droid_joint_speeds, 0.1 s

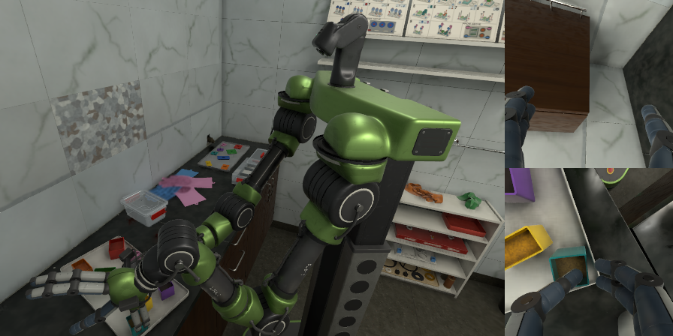R joints -43 45 46 -36 -94 -85, 578 173 71, -4 6 -100, -59 80 7, 15, tips 0 -16 145, 12 15 147, -12 15 147. L joints 15 16 135 4 -109 6, 615 361 399, 96 26 -14, -11 -14 -98, 126, tips 0 75 145, 12 -74 147, -12 -74 147. Torso joints 688. Base. Camera 321 691 866, -9 -88 -46, -100 7 6

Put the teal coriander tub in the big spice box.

[0.00, 0.02, -0.16, 0.00, 0.11, 0.08, 0.88, 0.000, 0.000, 0.000, 0.000, 0.000, 0.000, 0.000, 0.000, 0.000, 0.00, 0.00, 0.00, 0.00, 0.00, 0.00, 0.00, 0.000, 0.000, 0.000, 0.000, 0.000, 0.000, 0.000, 0.000, 0.000, 0.000, 0.000, 0.000, 0.00]
